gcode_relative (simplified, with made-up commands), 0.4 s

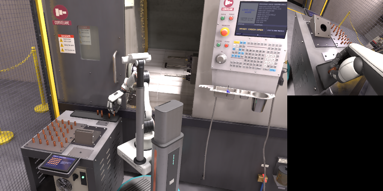R 502 -19 927, 3 9 -100, 25 96 9, 5, tips 21 53 176, 34 78 178, 9 80 178, -13 57 87, -29 57 78. Base. Camera -1005 972 1863, 68 -61 -40, -66 -75 1

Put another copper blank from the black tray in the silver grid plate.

G91 G1 X-3.9 Y56.0 Z44.8 A-1.5 B-0.2 C4.0 S0.0
M100 (thumb) 0.1 4.6 -1.1
M100 (index) -1.0 -2.0 -0.1
M100 (middle) -0.7 -2.0 -1.0
M100 (ring) -0.4 1.6 -5.1
M100 (little) -1.4 1.9 -4.2
